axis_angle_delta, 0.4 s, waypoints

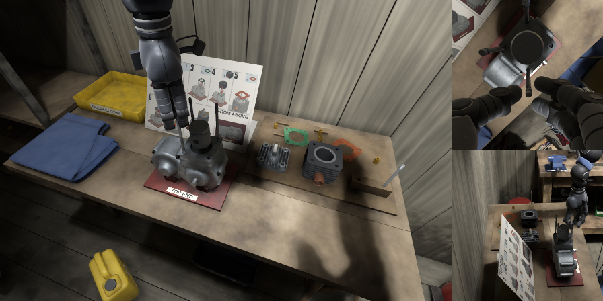R 499 217 287, 0 0 -100, -84 -54 0, 13, tips 0 -19 177, 15 18 178, -15 17 178. Base. Camera 133 16 606, 66 14 -74, 21 -98 0

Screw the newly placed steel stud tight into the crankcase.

position: -0.5 -0.4 0.0; rotation: 0.00 0.00 1.00 48.1; gripper: 1.3; thumb: 0.0 0.0 0.0; index: 0.0 0.0 0.0; middle: 0.0 0.0 0.0
base: 0.0 0.0 0.0
